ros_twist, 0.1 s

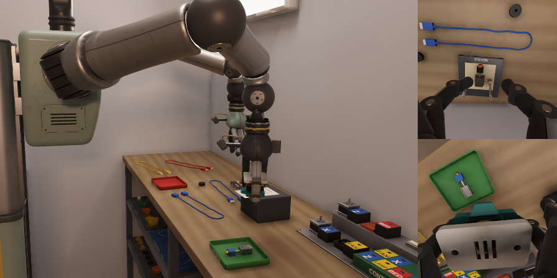R 484 -285 144, 1 2 -100, 41 91 2, 72, tips 0 -48 145, 23 79 145, 0 42 147, -23 78 145. L 647 204 147, -1 0 -100, 7 100 0, 39, tips 0 29 145, 23 -102 129, 0 -28 146, -23 -103 129. Base. Camera 50 -1132 431, 34 93 -16, 94 -34 2

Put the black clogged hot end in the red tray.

right_twist: {linear: {x: 0.000, y: 0.000, z: 0.000}, angular: {x: 0.00, y: 0.00, z: 0.00}}
right_gripper: {position: 0.058}
right_thumb: {thumb_x: 0.000, thumb_y: 0.000, thumb_z: 0.000}
right_index: {index_x: 0.000, index_y: 0.000, index_z: 0.000}
right_middle: {middle_x: 0.000, middle_y: 0.000, middle_z: 0.000}
right_ring: {ring_x: 0.000, ring_y: 0.000, ring_z: 0.000}
left_twist: {linear: {x: 0.074, y: -0.050, z: -0.132}, angular: {x: -0.02, y: 0.00, z: -0.03}}
left_gripper: {position: 0.040}
left_thumb: {thumb_x: 0.000, thumb_y: 0.000, thumb_z: 0.000}
left_index: {index_x: 0.000, index_y: 0.000, index_z: 0.000}
left_middle: {middle_x: 0.000, middle_y: 0.000, middle_z: 0.000}
left_ring: {ring_x: 0.000, ring_y: 0.000, ring_z: 0.000}
cmd_vel: {linear: {x: 0.000, y: 0.000}, angular: {z: 0.00}}
